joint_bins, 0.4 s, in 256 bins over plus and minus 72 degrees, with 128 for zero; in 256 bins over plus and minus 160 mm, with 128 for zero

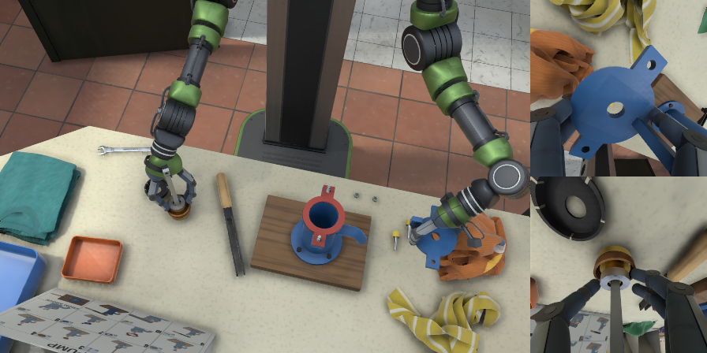R joints 6 -6 82 -24 -33 -107, 524 -250 57, 37 28 -89, -59 81 1, 42, tips 0 -34 146, 12 25 147, -12 25 146. L joints 31 15 76 52 -91 89, 551 370 161, 12 -17 -98, 48 -85 20, 66, tips 0 43 143, 12 -41 145, -12 -39 145. Torso joints 831. Camera 1038 64 1277, -45 -8 -89, -18 98 1

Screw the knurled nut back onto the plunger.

126 127 129 118 125 142 33 128 142 124 128 120 126 128 119 125 128 128 128 128 128 128 104 128 128 128 128 128 128 128 128 128 128
